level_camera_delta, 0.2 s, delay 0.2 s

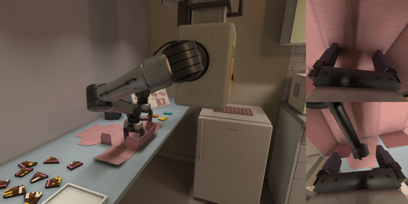R -64 392 1109, 1 100 -1, -91 1 42, 94. L -110 473 992, 0 100 0, 91 0 -41, 93. Base. Camera 1347, 0 24 97, 100 0 0

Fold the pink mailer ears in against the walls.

R441492527501500501499 L503516498500501500501
